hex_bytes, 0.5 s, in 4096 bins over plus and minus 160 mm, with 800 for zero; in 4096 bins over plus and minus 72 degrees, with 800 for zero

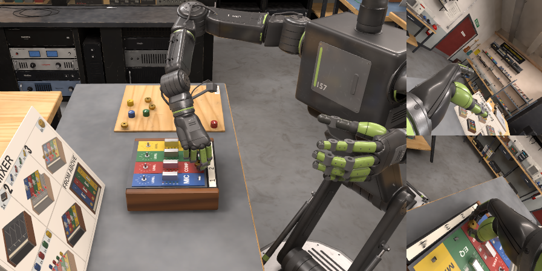R 1 692 908, 2 100 1, 48 0 -88, 17, tips 14 30 124, 24 62 125, 6 62 125, -10 40 61, -21 40 55. L 201 363 558, -96 -9 28, 26 13 96, 96, tips 15 12 123, 21 -106 124, 4 -106 125, -13 -107 122, -28 -104 102. Base. Camera 782, 1 55 83, 100 -2 0

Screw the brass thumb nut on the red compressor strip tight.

80B80E8017F5808B86FAD8008008007FD7F07FB8008008007F58097CC7F78097D67FE7FC7FF800800800000800800800800800800800800800800800800800800800800800800
